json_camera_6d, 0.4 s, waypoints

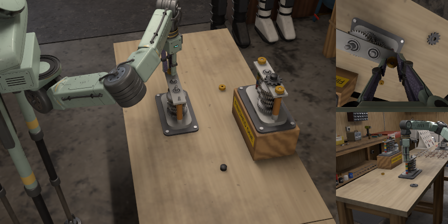R 11 -162 1507, 5 74 67, -54 -55 64, 26. Base. Camera 1054, -4 -74 -68
{"arm": {"position": [0.011, -0.162, 1.507], "rotation": [-0.843, 0.391, -0.369, -0.536, -0.551, 0.639], "gripper": 0.026}, "base": [0.000, 0.000, 0.000]}

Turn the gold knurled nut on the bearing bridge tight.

{"arm": {"position": [0.009, -0.163, 1.507], "rotation": [-0.943, -0.193, 0.273, 0.331, -0.652, 0.682], "gripper": 0.016}, "base": [0.000, 0.000, 0.000]}
